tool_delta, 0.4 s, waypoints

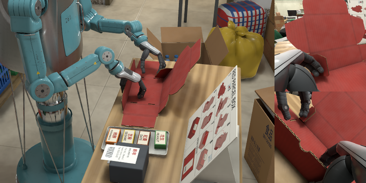R -21 1003 1489, 2 100 0, 100 -2 -4, 41, tips 15 19 124, 21 74 126, 4 76 126. L 62 975 1629, -9 77 -63, -99 0 15, 51, tips 15 -13 124, 21 -79 125, 4 -80 125. Base. Camera 1020, 0 55 83, 100 0 0

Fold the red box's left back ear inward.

R499499507502500500497t500504500i500503500m500500501 L507495507500500500501t500500500i500499501m500500500
